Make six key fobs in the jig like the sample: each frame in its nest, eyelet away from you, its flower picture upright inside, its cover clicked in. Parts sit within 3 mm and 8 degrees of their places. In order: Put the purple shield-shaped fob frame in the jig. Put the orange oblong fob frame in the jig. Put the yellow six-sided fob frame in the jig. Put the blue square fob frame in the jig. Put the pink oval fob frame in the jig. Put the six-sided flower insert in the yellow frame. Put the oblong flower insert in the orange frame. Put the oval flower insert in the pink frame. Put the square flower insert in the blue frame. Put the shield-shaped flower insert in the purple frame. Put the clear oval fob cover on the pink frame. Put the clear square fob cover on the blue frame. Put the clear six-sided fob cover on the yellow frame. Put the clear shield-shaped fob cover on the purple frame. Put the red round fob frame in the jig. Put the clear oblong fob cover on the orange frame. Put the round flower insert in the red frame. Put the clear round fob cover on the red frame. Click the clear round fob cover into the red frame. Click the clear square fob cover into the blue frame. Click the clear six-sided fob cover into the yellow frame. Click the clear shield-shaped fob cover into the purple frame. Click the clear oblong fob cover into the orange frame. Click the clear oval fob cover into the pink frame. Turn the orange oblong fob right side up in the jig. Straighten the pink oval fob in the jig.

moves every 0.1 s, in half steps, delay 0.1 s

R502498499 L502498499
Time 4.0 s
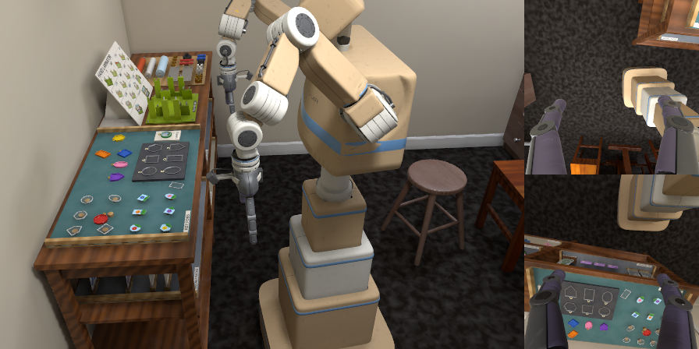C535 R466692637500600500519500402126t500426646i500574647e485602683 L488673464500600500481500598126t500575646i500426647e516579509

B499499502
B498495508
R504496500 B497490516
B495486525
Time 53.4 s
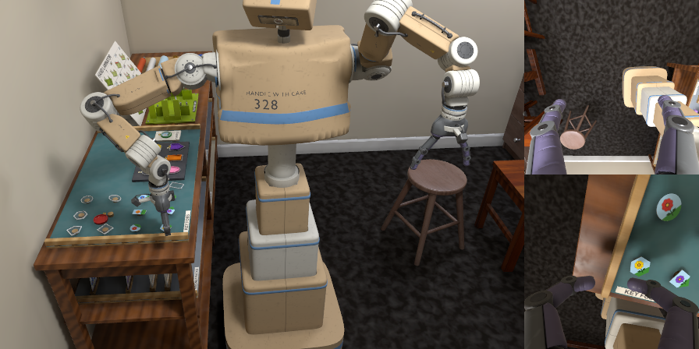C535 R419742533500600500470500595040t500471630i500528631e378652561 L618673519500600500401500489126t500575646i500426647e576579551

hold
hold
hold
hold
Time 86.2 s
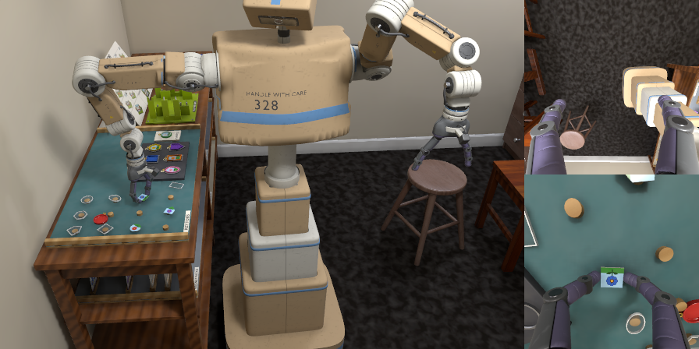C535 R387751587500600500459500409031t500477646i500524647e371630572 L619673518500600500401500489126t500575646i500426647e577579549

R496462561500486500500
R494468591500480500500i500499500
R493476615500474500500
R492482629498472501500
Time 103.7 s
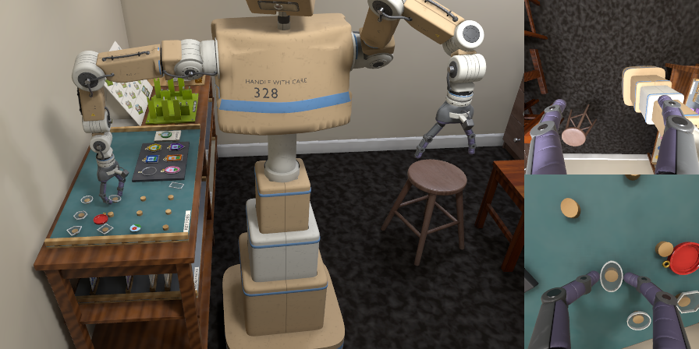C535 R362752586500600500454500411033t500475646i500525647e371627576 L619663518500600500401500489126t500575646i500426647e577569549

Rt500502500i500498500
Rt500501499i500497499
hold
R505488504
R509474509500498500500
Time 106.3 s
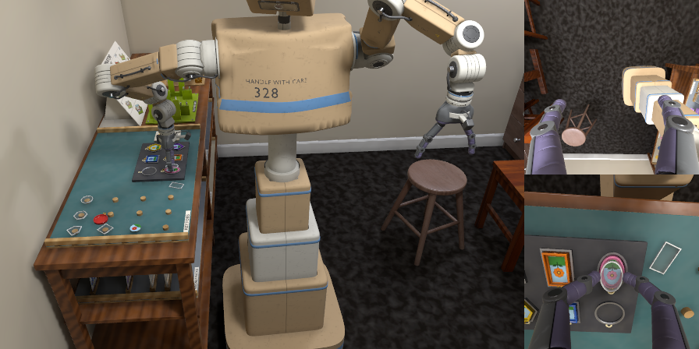C535 R407747629500600500507500400030t500477646i500523647e376645599 L619663518500600500401500489126t500575646i500426647e577569549

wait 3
Rt500501500i500499500
Rt500499500i500499500
Rt500498500i500502500
Rt500496500i500504500
Rt500492500i500509500
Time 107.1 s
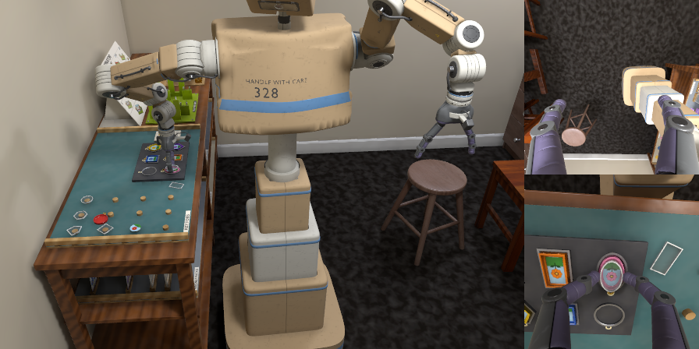C535 R407748629500600500507500400031t500475646i500523647e376646599 L619663518500600500401500489126t500575646i500426647e577569549

Rt500494500i500507500
hold
hold
R501488497
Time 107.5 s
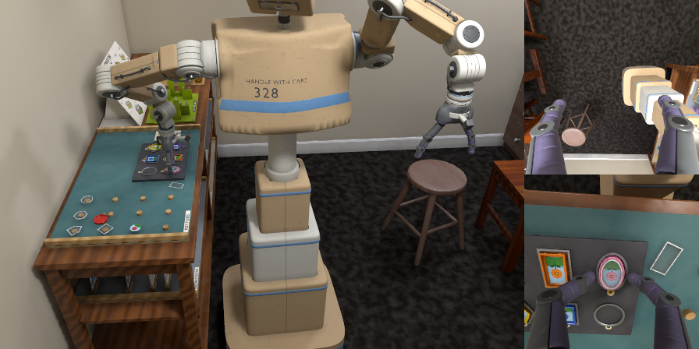C535 R407748629500600500507500400045t500469646i500531647e376646599 L619663518500600500401500489126t500575646i500426647e577569549

R497474490500496500500
R485468472500490500500
R472470443499482498500
R458476413499474498500
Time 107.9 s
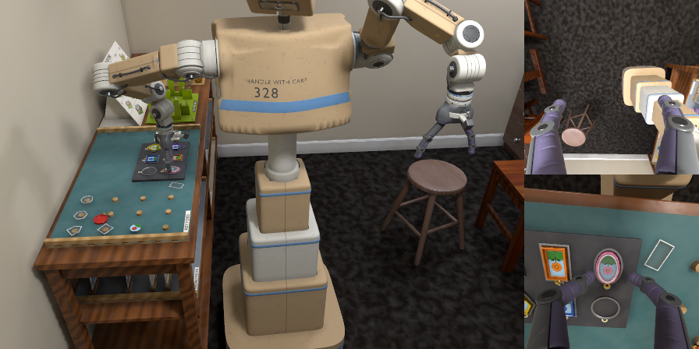C535 R405744626499600500511500401046t500469646i500531647e374642595 L619663518500600500401500489126t500575646i500426647e577569549

R449484396500468500500
R442488383500464500500
R441492382500462500500
R441494382500462500500
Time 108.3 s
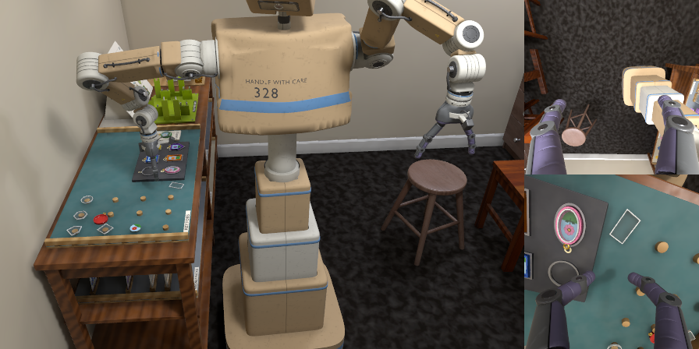C535 R394741604500600500533500406046t500468646i500531647e371627579 L619663518500600500401500489126t500575646i500426647e577569549

R439498381500464500500 L503498505
R440500383500464500500
R440502383500462500500
R442504383500464500500
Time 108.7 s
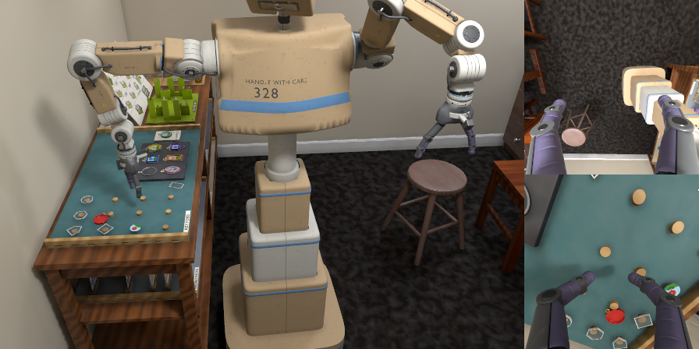C535 R381741578500600499557499418046t500468646i500531647e372616570 L619663518500600500401500489126t500575646i500426647e577569549

R444506387500466500500
R451508404501468502500
R458510418501472502500
R471516441501482502500
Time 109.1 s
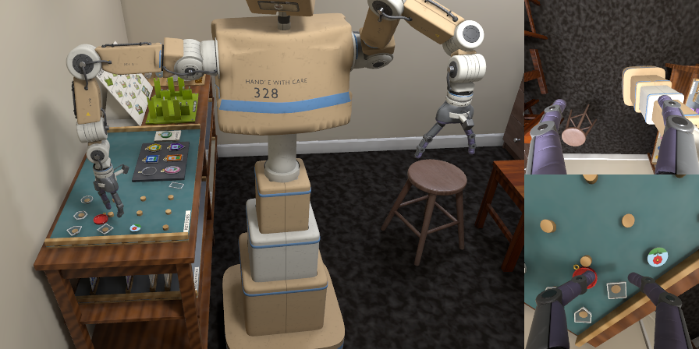C535 R369743554501600499576499436046t500469646i500531647e372618570 L619663518500600500401500489126t500575646i500426647e577569549

R483520464500488500500
R492518484
hold
hold
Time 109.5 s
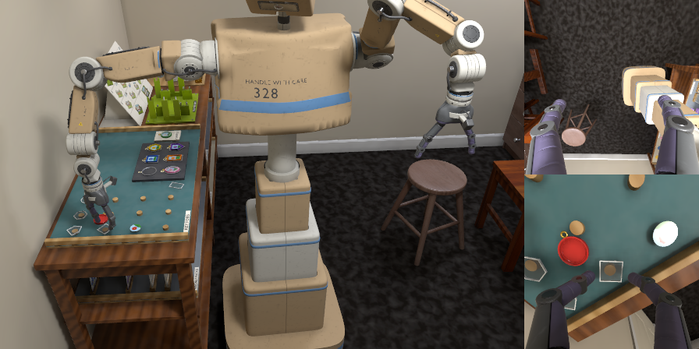C535 R364747544501600500583499444046t500469646i500531647e372628572 L619663518500600500401500489126t500575646i500426647e577569549

hold
hold
R502510504
R503522505501498502500
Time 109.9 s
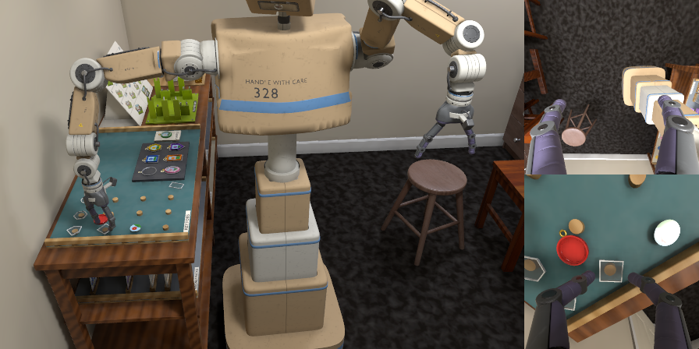C535 R364747544501600500583499444046t500469646i500531647e372629572 L619663518500600500401500489126t500575646i500426647e577569549

R500520504
R502510504
hold
hold
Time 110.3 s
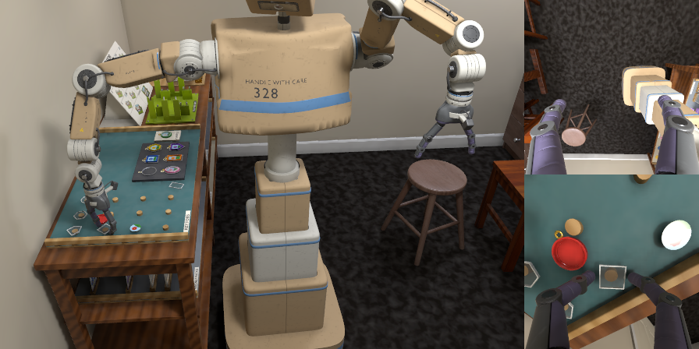C535 R364752545500600500583500444046t500469646i500531647e372634573 L619663518500600500401500489126t500575646i500426647e577569549

R501496502
hold
Rt500505500i500494500
hold
Rt500505500
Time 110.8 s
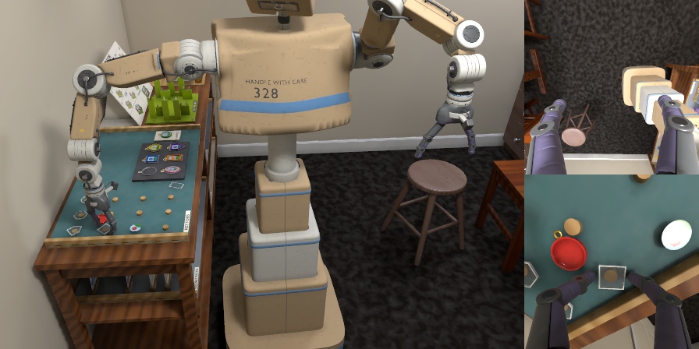C535 R364752544500600500583500444045t500469646i500530647e372634573 L619663518500600500401500489126t500575646i500426647e577569549

Rt500505500i500494500
Rt500505500i500494500
Rt500501500i500497499
R502494504
R503482510498502501500t500501499
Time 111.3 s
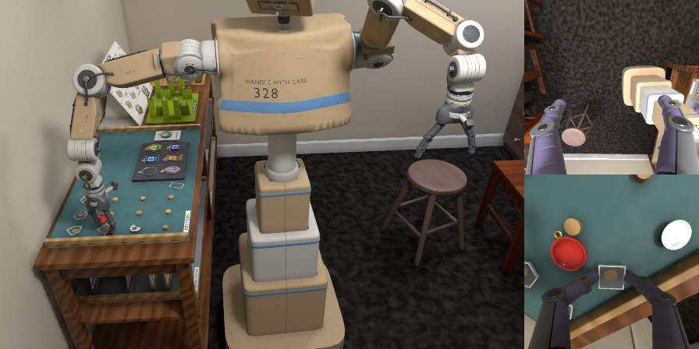C535 R364752544500600500583500444034t500474646i500525647e372634573 L619663518500600500401500489126t500575646i500426647e577569549

R505470522498506501500
R510466549500512500500
R516470577500518500500
R521476607500526500500
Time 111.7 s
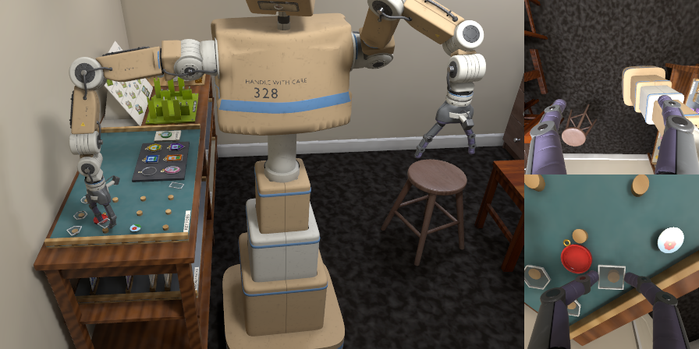C535 R365748549500600500580500441035t500474646i500525647e372625571 L619663518500600500401500489126t500575646i500426647e577569549

R523480624499530498500
R523484628499532498500
R526488634499534498500
R527492631500532500500
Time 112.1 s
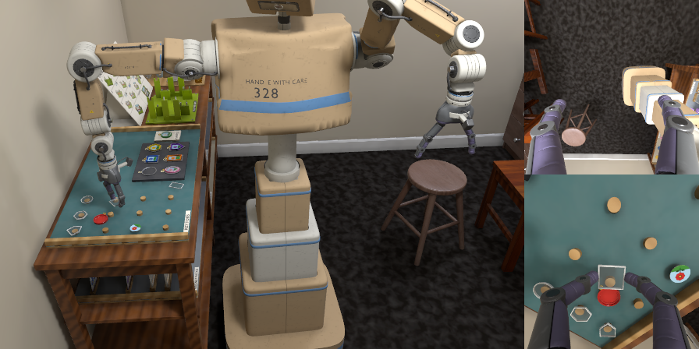C535 R370744574500600500566500425035t500474646i500525647e372617569 L619663518500600500401500489126t500575646i500426647e577569549

R525492632500532500500
R524494630498532501500
R526496634498532501500
R526498629498532501500
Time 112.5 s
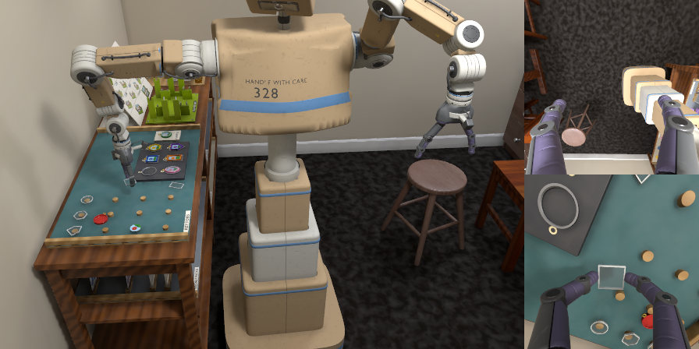C535 R375742602500600500546500411035t500474646i500525647e371624576 L619663518500600500401500489126t500575646i500426647e577569549

R527500631500534500500
R524502626500532500500
R524502617498528501500
R521504602498524501500
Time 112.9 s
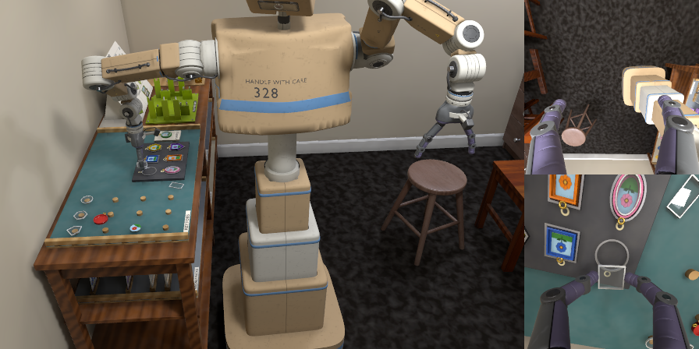C535 R380743629500600500523500403035t500474646i500525647e372636590 L619663518500600500401500489126t500575646i500426647e577569549

R516508582500520500500
R511514555500514500500
R509518534501508502500
R504512516501504502500
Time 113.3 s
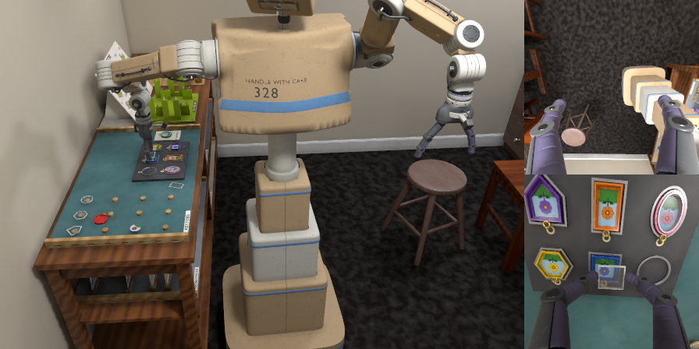C535 R383745646501600499509499400035t500474646i500525647e377643604 L619663518500600500401500489126t500575646i500426647e577569549

hold
hold
hold
hold
hold
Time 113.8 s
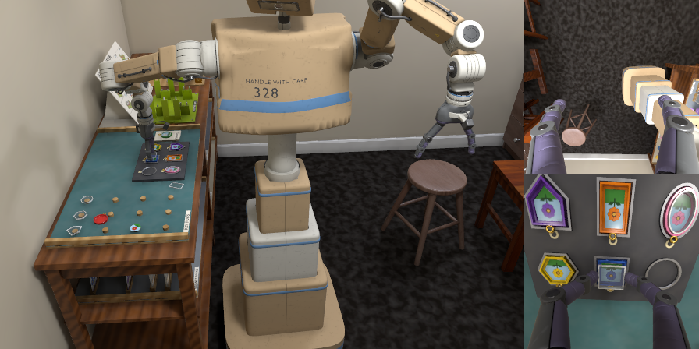C535 R383747648500600500507500400035t500474646i500525647e378644606 L619663518500600500401500489126t500575646i500426647e577569549

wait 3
R502502499
R500506500
R501506502
hold
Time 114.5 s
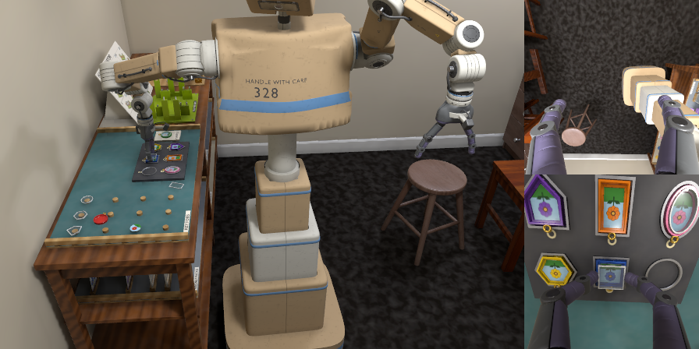C535 R383748648500600500507500400035t500474646i500525647e378645606 L619663518500600500401500489126t500575646i500426647e577569549

hold
R501498502
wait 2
Ri500498500
Rt500501500i500499500
Rt500499500i500501500
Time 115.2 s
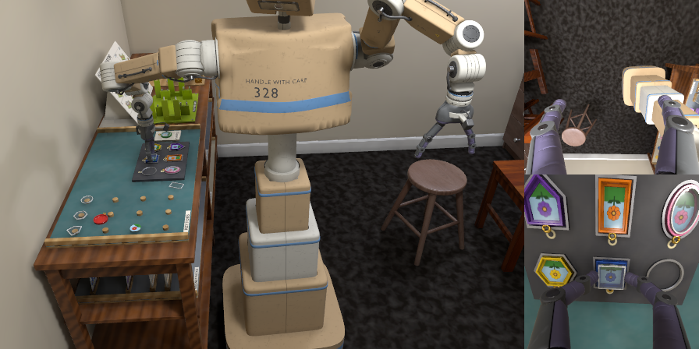C535 R383748648500600500507500400035t500474646i500525647e378645607 L619663518500600500401500489126t500575646i500426647e577569549

Rt500496500i500503500
Rt500494500i500505500
Rt500494500i500507500
Ri500505500
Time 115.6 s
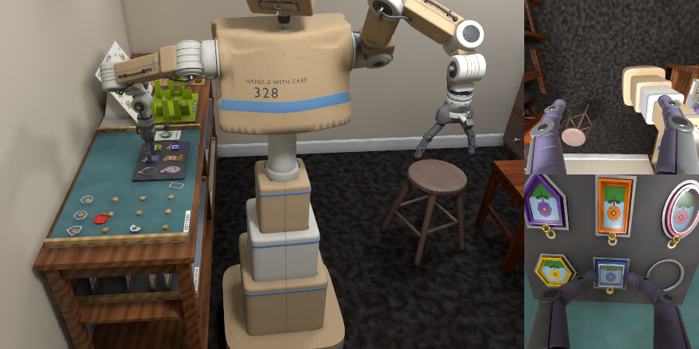C535 R383748648500600500507500400043t500469646i500529647e378645607 L619663518500600500401500489126t500575646i500426647e577569549

hold
R502496499
R500484496
R493472488
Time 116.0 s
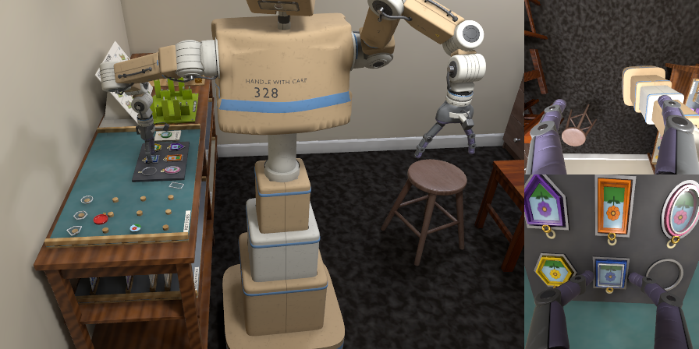C535 R383748648500600500507500400049t500467646i500532647e378645606 L619663518500600500401500489126t500575646i500426647e577569549

R481468465500498500500
R470472439
R458480416498496501500
R447484401500492500500
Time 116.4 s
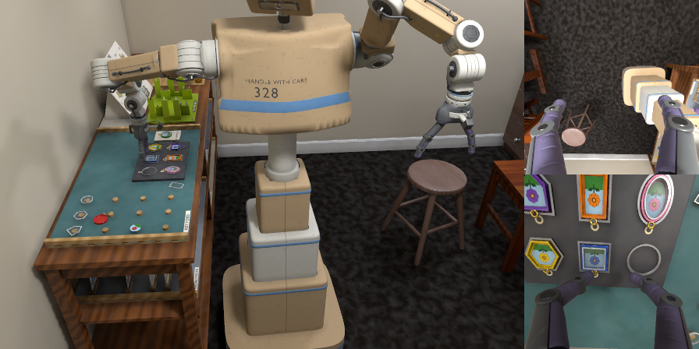C535 R378742638500600500508500400049t500467646i500532647e374640599 L619663518500600500401500489126t500575646i500426647e577569549

R445490393499492498500
R443492390499494498500
R445494393500494500500
R444496394500492500500
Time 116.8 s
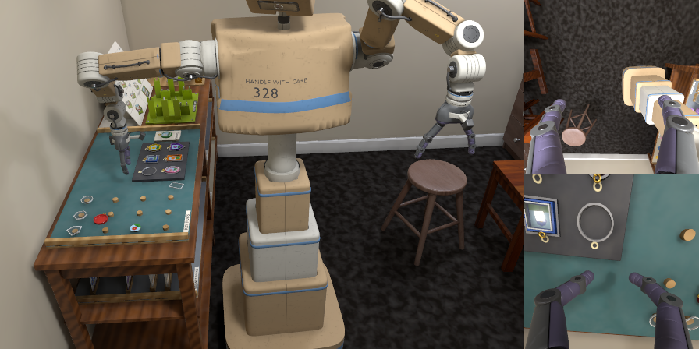C535 R366741615500600500513500401049t500467646i500532647e371629583 L619663518500600500401500489126t500575646i500426647e577569549

R443498392500492500500
R443500392500492500500
R442500391500492500500
R440502392500494500500
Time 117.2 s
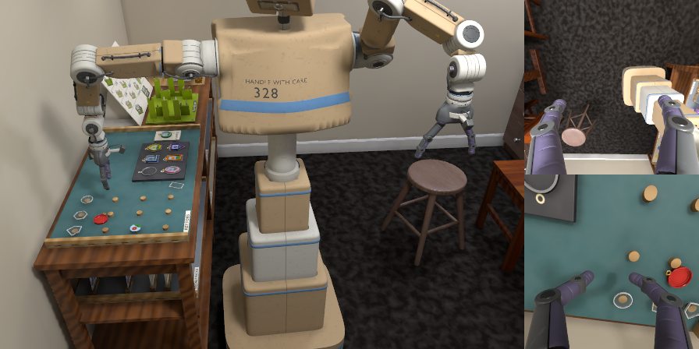C535 R353741592500600500519500402049t500467646i500532647e371622574 L619663518500600500401500489126t500575646i500426647e577569549

R445504398498494501500
R452506410499494503500
R460510426501494502500
R468514440
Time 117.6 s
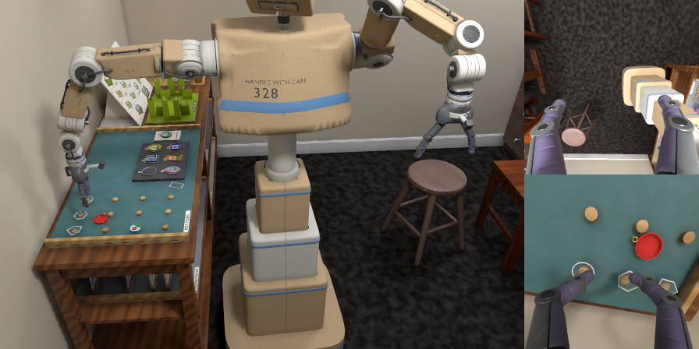C535 R342743570500600500524500403049t500467646i500532647e371622572 L619663518500600500401500489126t500575646i500426647e577569549

R478518459500498500500
R490518481
R496512493
hold
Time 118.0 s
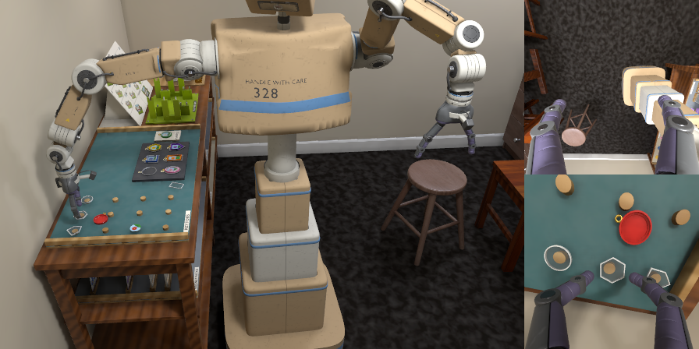C535 R337747562501600500525500403049t500467646i500532647e372630574 L619663518500600500401500489126t500575646i500426647e577569549

hold
hold
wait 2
R503494505
hold
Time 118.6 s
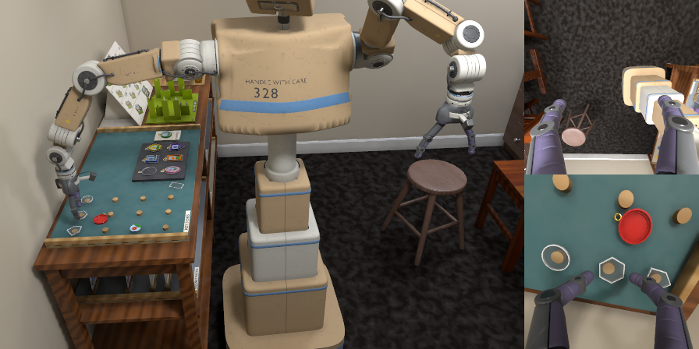C535 R337748562500600500525500403049t500467646i500532647e372632575 L619663518500600500401500489126t500575646i500426647e577569549

hold
R504496503
hold
R504498503
R504510503498498501500
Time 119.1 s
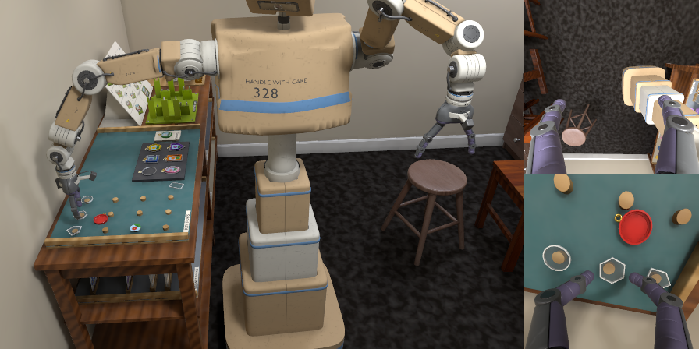C535 R338747562500600500525500403049t500467646i500532647e372631575 L619663518500600500401500489126t500575646i500426647e577569549

R505522502
R504520503
R504510503
hold
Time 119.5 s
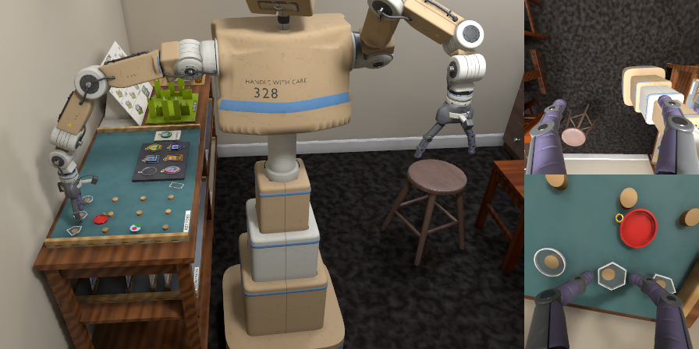C535 R338752562500600499526499403049t500467646i500532647e372635576 L619663518500600500401500489126t500575646i500426647e577569549

hold
R501496502
hold
hold
Rt500505500i500494500
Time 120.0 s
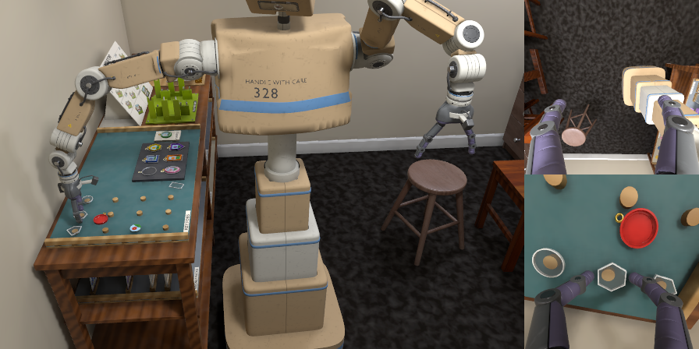C535 R338752562500600499526499403049t500467646i500532647e372636576 L619663518500600500401500489126t500575646i500426647e577569549

hold
Rt500505500
Rt500505500i500494500
Rt500505500i500494500
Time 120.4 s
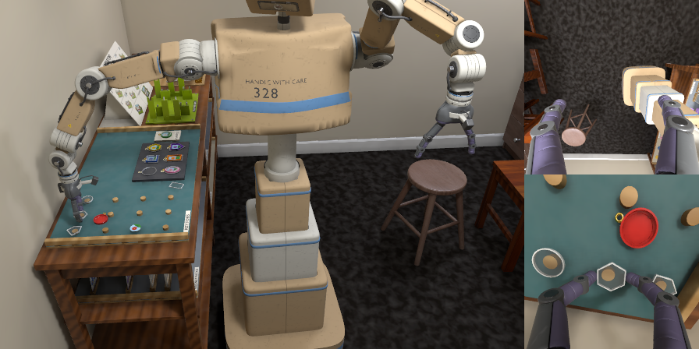C535 R338752562500600499526499403038t500472646i500527647e372636576 L619663518500600500401500489126t500575646i500426647e577569549

Rt500501500i500498500
R502494504i500497499
R505482509t500501499
R509470520500498500500
R520466546500496500500i500498499
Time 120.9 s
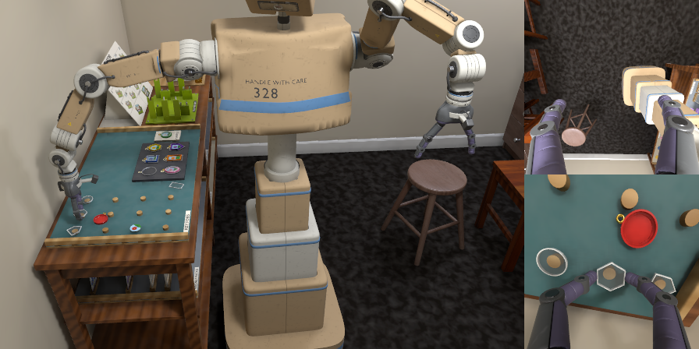C535 R338750563500600499526499403037t500472646i500526647e372634576 L619663518500600500401500489126t500575646i500426647e577569549

R531470572500494500500
R541476594500492500500
R547480609500490500500
R549484617499490498500
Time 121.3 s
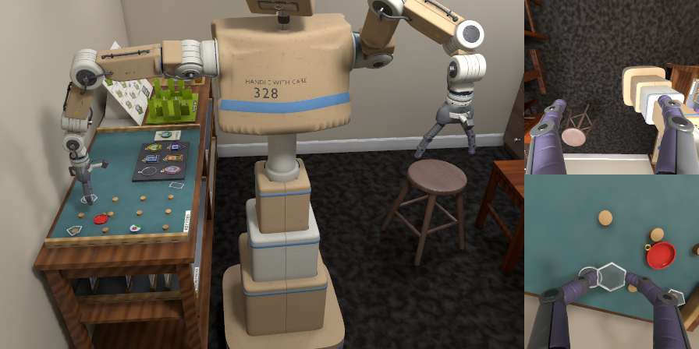C535 R345745579499600500531500405037t500472646i500526647e371624573 L619663518500600500401500489126t500575646i500426647e577569549

R550488623499490498500
R550490623499490498500
R552492622500490500500
R552494622500490500500
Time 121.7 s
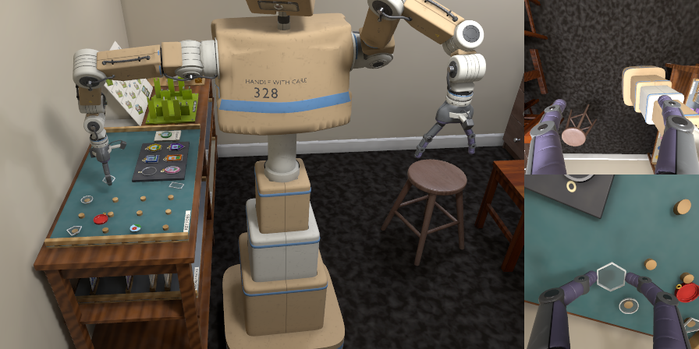C535 R355743605500600500538500408037t500472646i500526647e371626577 L619663518500600500401500489126t500575646i500426647e577569549

R551494620498488501500
R549496621498488501500
R549498621500490500500e516546573
R550498623500490500500e524550580
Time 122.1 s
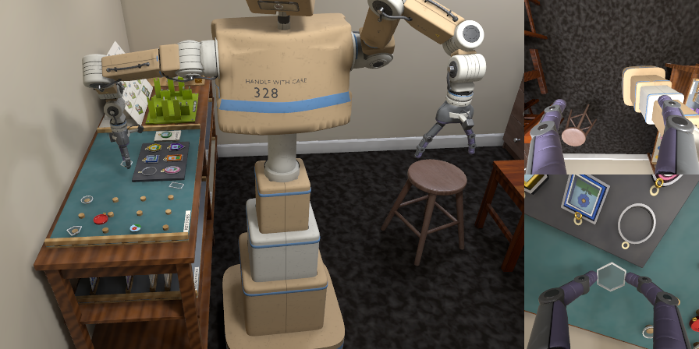C535 R365742631500600500545500411037t500472646i500526647e372634590 L619663518500600500401500489126t500575646i500426647e577569549

R549500617500490500500e533550582
R547502613500490500500e541544589
R546504607500492500500
R539504590501492502500
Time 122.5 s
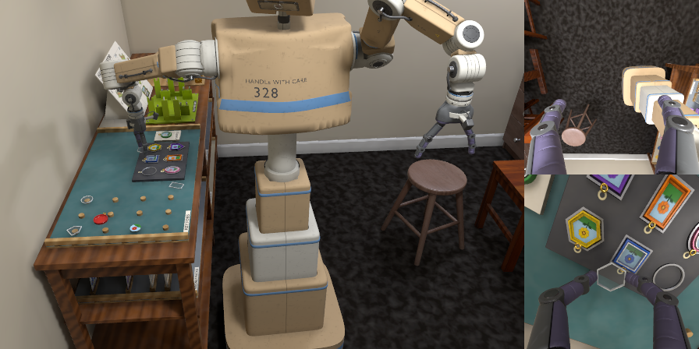C535 R375743655501600500552500415037t500472646i500526647e378644608 L619663518500600500401500489126t500575646i500426647e577569549

R530508573499494503500
R521514552501496502500
R514516531
R505508513
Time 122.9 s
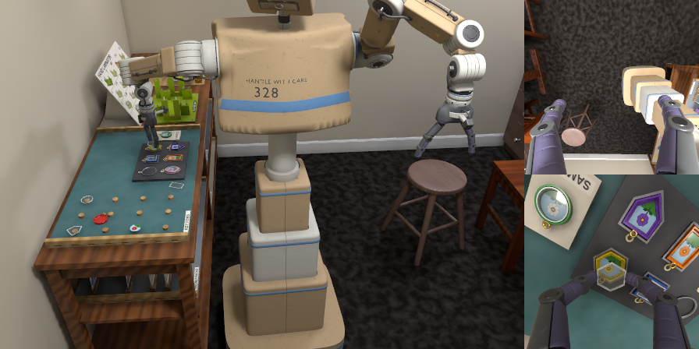C535 R381745669500600500555500417037t500472646i500526647e388648624 L619663519500600500401500489126t500575646i500426647e577569549

hold
R501498502
hold
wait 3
R502498499
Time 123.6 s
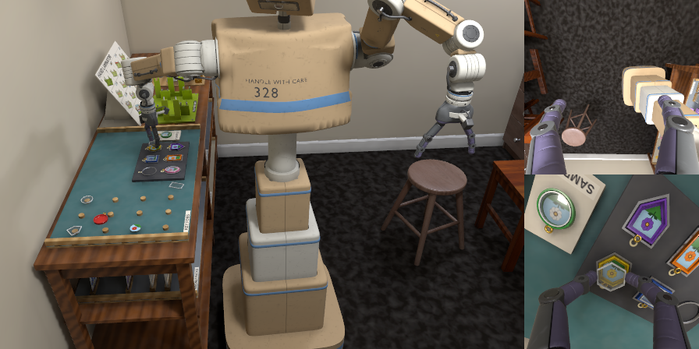C535 R381746670500600500555501417037t500472646i500526647e390649626 L619663518500600500401500489126t500575646i500426647e577569549

R501500497
hold
hold
hold
R504502500499498498500
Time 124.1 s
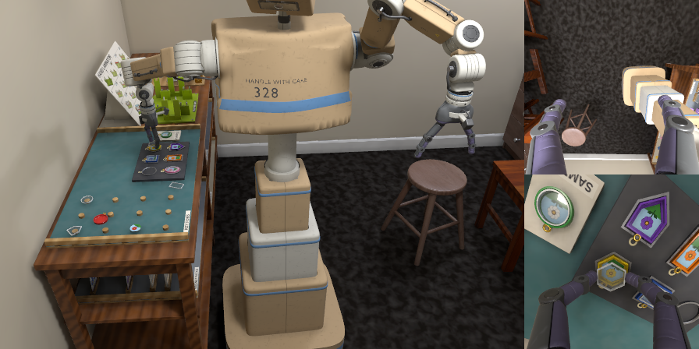C535 R381747670500600500555500417037t500472646i500526647e390649625 L619663518500600500401500489126t500575646i500426647e577569549

R506506499
R506506499
R503502501
hold
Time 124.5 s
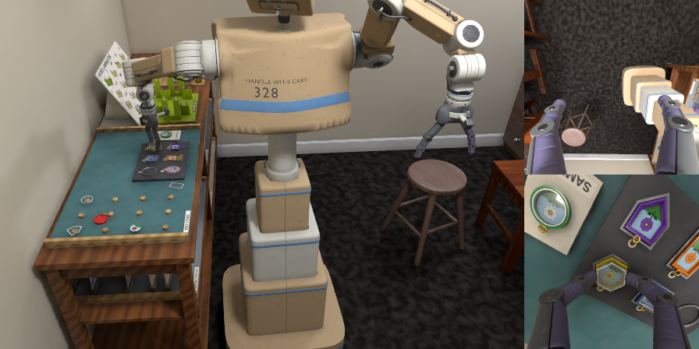C535 R382748670501600500556500417037t500472646i500526647e391650626 L619663518500600500401500489126t500575646i500426647e577569549

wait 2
Rt500501500i500499500
Rt500499500i500499500
Rt500498500i500502500
Rt500496500i500504500
hold
Rt500498500i500504500
